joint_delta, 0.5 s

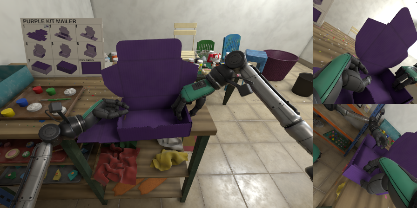R joints 66 32 -36 83 89 -92 -57, 561 -124 848, -1 7 -100, -4 100 7, 15, tips 15 43 123, 23 72 125, 6 72 125, -10 42 58, -21 41 53. L joints 22 13 1 102 80 -53 18, 580 94 860, 6 -98 -19, -99 -4 -11, 0, tips 20 -39 122, 17 -61 125, 7 -43 72, -10 -40 65, -21 -39 58. Torso joints 156. Base. Head -2 26. Camera 197 -4 1206, 77 -2 -64, -3 -100 1

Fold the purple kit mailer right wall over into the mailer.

R489499515493519510486485t503525487i499486496m500487495r500500499l500500499 L497497499490502500494508t495507502i498496501m500500500r500500500l500500499 B500500500
